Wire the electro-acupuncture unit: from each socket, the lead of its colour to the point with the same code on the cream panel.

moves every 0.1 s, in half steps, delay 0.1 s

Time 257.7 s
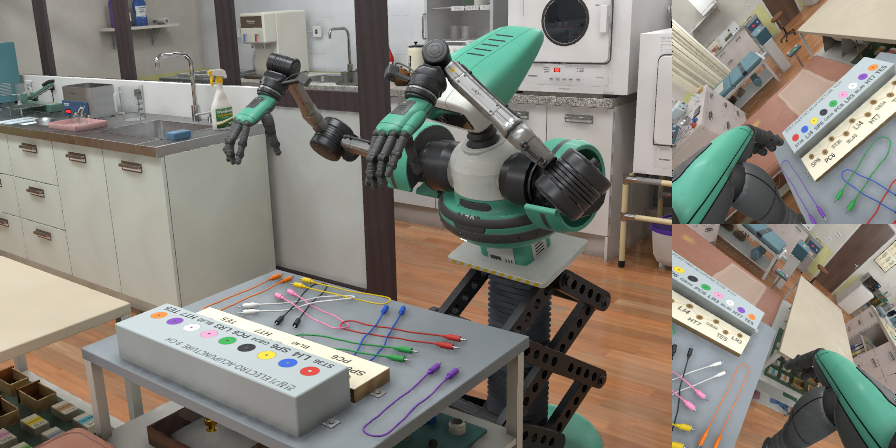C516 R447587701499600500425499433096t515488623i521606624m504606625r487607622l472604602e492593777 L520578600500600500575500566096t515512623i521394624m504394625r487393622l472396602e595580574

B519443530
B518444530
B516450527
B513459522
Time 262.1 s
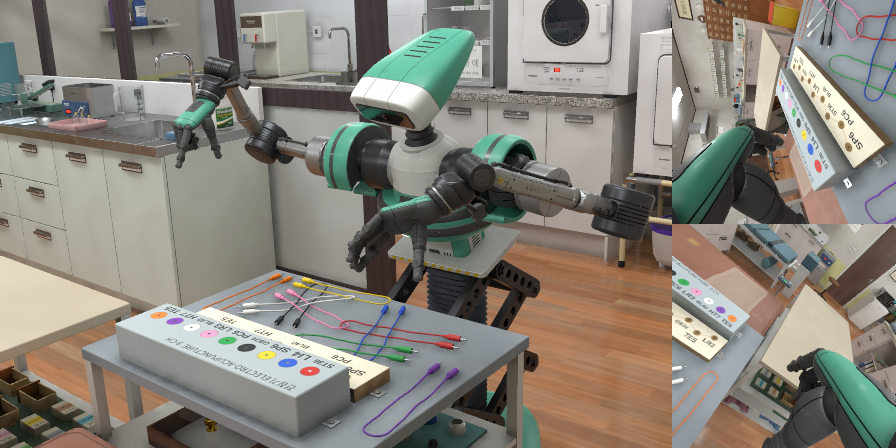C516 R416587700500600499435499424072t515488623i516605624m506543575r490540566l479539559e448593781 L516614563455570445577500437096t515512623i521394624m504394625r487393622l472396602e629603602

R500500500 L525542443482548516500
L523544442484546517500
L521544442485546520500
L521544442487546520500
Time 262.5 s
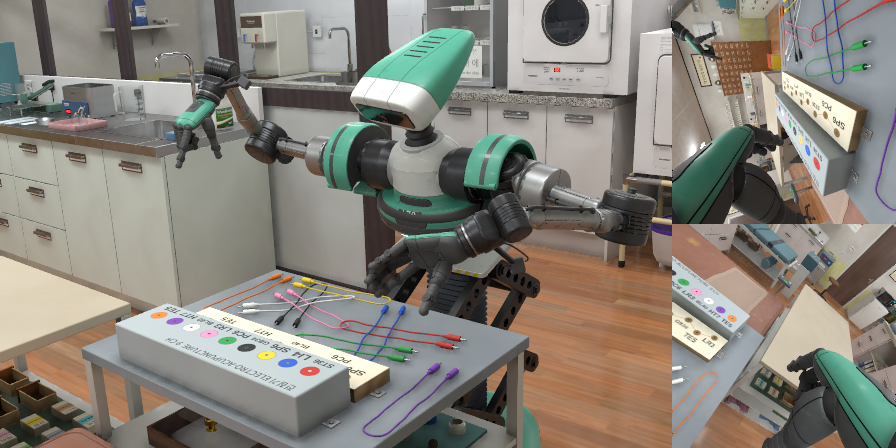C516 R416587700500600500435499424072t515488623i516605624m506543575r490540566l479539559e448593781 L520622552432558456555501416096t515512623i521394624m504394625r487393622l472396602e629605602

L520542443489544521500e440534472
L516536453492538518500
L510524467494526513500
L505516483495514507500
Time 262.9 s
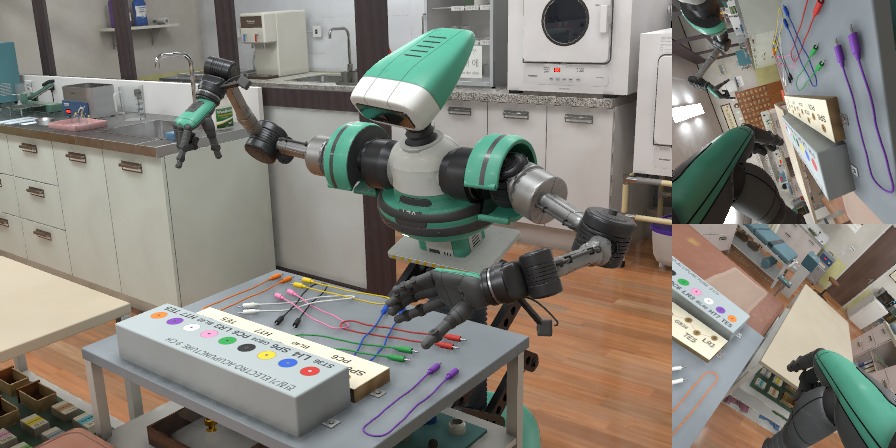C516 R416587700500600500435499424072t515488623i516605624m506543575r490540566l479539559e448593781 L523630542414544476528501404096t515512623i521394624m504394625r487393622l472396602e618613597

L502504494497506501500
L500498500
hold
hold
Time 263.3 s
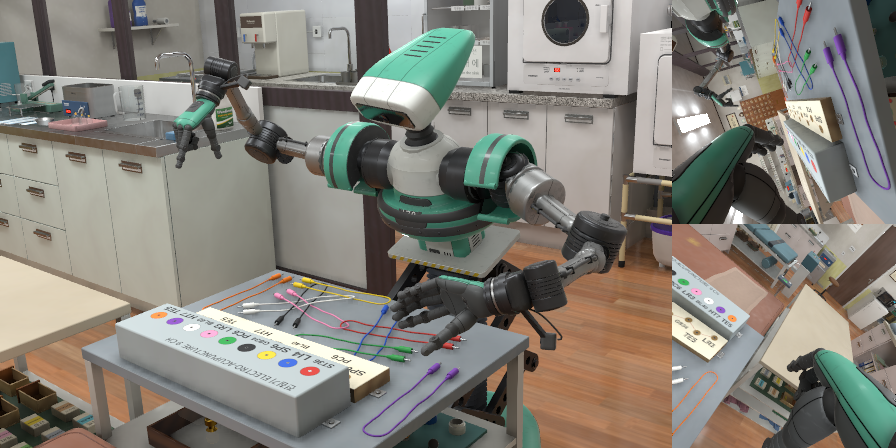C516 R416587700500600500435499424072t515488623i516605624m506543575r490540566l479539559e448593781 L524631540412543479523500403096t515512623i521394624m504394625r487393622l472396602e613614596

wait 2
R498502499
R493510495497502497500
R488520488492506492500
R482532481490508487500
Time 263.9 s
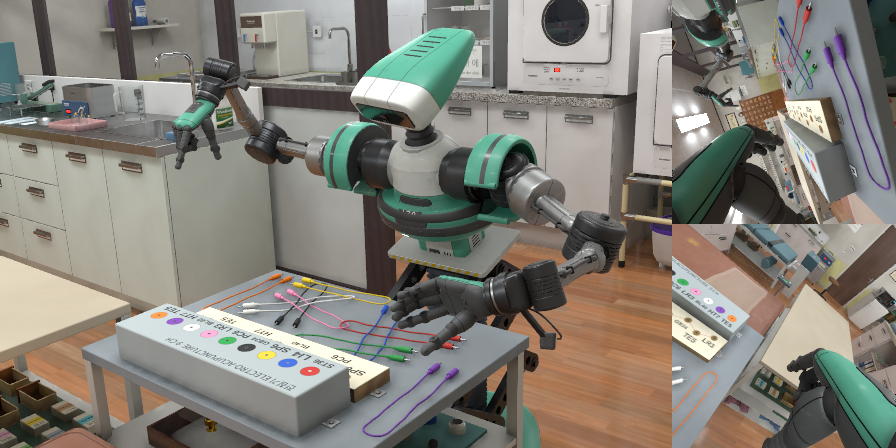C516 R415588699501600499434500425072t515488623i516605624m506543575r490540566l479539559e448594781 L524631541412543479524500403096t515512623i521394624m504394625r487393622l472396602e613614596

R477544473487510484500e489542486
R475556461485512480500e481554472
R478564445484514478500e481560468
R485574428483514475500e481562459
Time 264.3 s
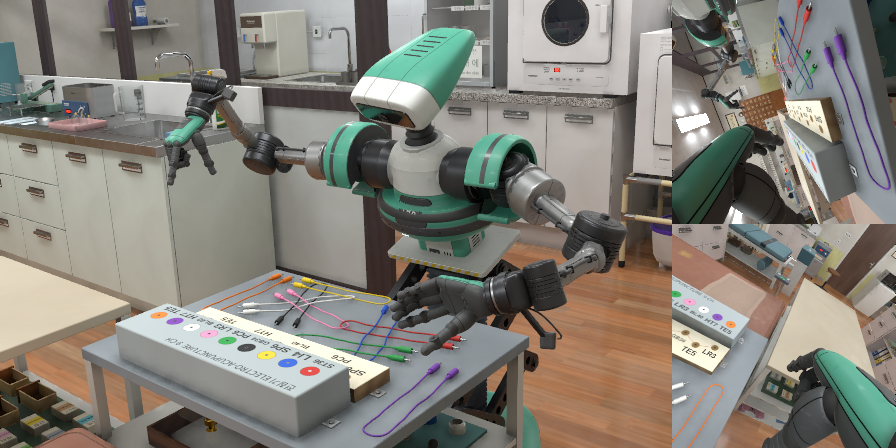C516 R411597693512599489429501430072t515488623i516605624m506543575r490540566l479539559e445602778 L524631541412543479524500403096t515512623i521394624m504394625r487393622l472396602e613614596

R495578411483510475500e481566448
R508580392483508475500e481566437
R524580375485506474500e482562425
R546580359487504475500e485558415
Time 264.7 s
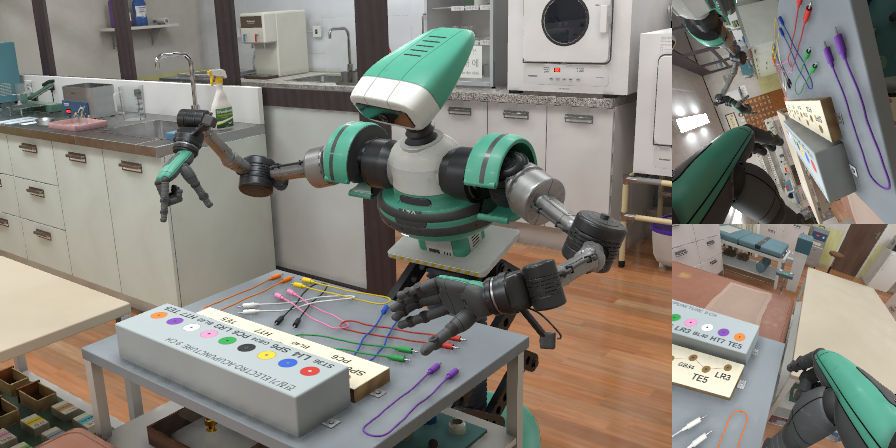C516 R411613674530592475424507435072t515488623i516606624m506543575r490540566l479539559e441616767 L524631541412543479524500403096t515512623i521394624m504394625r487393622l472396602e613614596

R569570345488500477500e489550404
R594562338489498480500e493540396
R617550335491494485500e499530391
R639542340491490490500e505520387
